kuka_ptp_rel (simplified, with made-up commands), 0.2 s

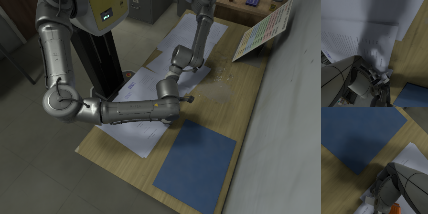R joints 55 54 -61 87 -101 80 -60, 589 -182 11, -13 65 -75, 15 -73 -66, 0, tips 22 48 87, 19 48 133, 7 46 79, -11 43 71. L joints 66 29 -83 87 -88 26 21, 558 -170 40, 52 -83 -20, 58 17 80, 18, tips 15 -32 134, 25 -66 135, 6 -67 135, -11 -47 60. Torso joints 639. Base. Camera 780 -577 761, -29 44 -85, 83 55 0

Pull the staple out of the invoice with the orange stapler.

R: SET_index({index_x -0.5, index_y 1.9, index_z 0.0})
L: PTP_REL {A1 -0.45, A2 0.13, A3 0.25, A4 -0.38, A5 0.70, A6 0.17, A7 -1.25}
L: GRIP(3.3)
